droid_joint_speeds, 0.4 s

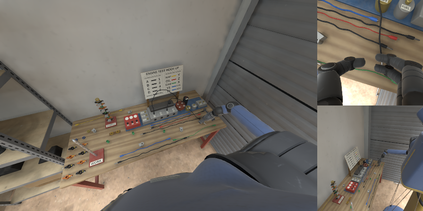R joints -17 53 9 96 -62 -29 148, 554 -656 84, 32 7 -94, 27 -96 2, 22, tips 0 -23 158, 15 22 160, -15 22 160. Torso joints 926. Base. Camera 127 -36 1011, 62 -21 -75, -33 -94 -1

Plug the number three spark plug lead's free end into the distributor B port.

[0.60, 0.15, -0.58, -0.43, -0.46, -0.06, 0.09, 0.85, 0.000, 0.000, 0.000, 0.000, 0.000, 0.000, 0.000, 0.000, 0.000, 0.001, 0.000, 0.000, 0.000]
